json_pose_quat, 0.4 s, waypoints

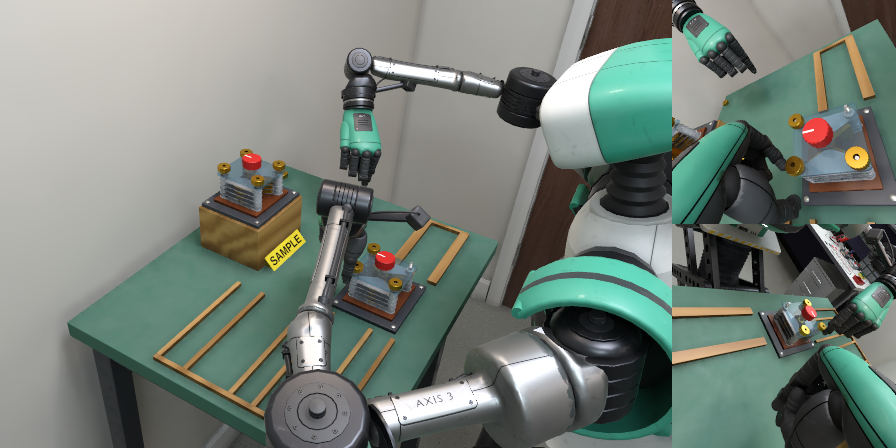R 534 -200 102, 1 1 -100, -61 79 0, 0, tips 21 44 80, 18 48 125, 6 44 74, -10 40 66, -23 39 60. L 441 34 84, 0 -1 -100, -41 91 0, 16, tips 13 -26 124, 14 -70 125, 6 -44 75, -10 -40 66, -22 -39 59. Base. Camera 127 748 709, 36 -74 -57, -87 -48 8
{"right": {"position": [0.534, -0.200, 0.102], "rotation": [0.005, -0.321, 0.947, 0.002], "gripper": 0.000, "thumb": [0.021, 0.044, 0.080], "index": [0.018, 0.048, 0.125], "middle": [0.006, 0.044, 0.074], "ring": [-0.010, 0.040, 0.066], "little": [-0.023, 0.039, 0.060]}, "left": {"position": [0.441, 0.034, 0.084], "rotation": [0.003, 0.209, -0.978, 0.003], "gripper": 0.016, "thumb": [0.013, -0.026, 0.124], "index": [0.014, -0.070, 0.125], "middle": [0.006, -0.044, 0.075], "ring": [-0.010, -0.040, 0.066], "little": [-0.022, -0.039, 0.059]}, "base": [0.000, 0.000, 0.000]}

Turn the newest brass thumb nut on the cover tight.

{"right": {"position": [0.534, -0.201, 0.102], "index": [0.017, 0.048, 0.125], "little": [-0.022, 0.039, 0.061]}, "left": {"position": [0.420, -0.002, 0.084], "rotation": [0.004, 0.208, -0.978, 0.001], "gripper": 0.017, "thumb": [0.015, -0.024, 0.124], "index": [0.016, -0.067, 0.125], "ring": [-0.010, -0.041, 0.066], "little": [-0.021, -0.039, 0.059]}}
